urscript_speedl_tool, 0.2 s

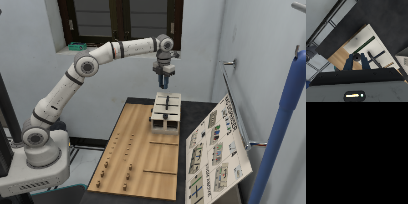R 53 554 1092, 0 100 0, 72 0 -69, 23. Base. Camera 1551, 0 51 86, 100 0 0

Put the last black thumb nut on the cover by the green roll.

speedl(in_tool([0.163, 0.017, 0.021, 0.01, 0.03, -0.65]), a=5)
rq_move(217)
set_base([0.000, 0.000, 0.00])
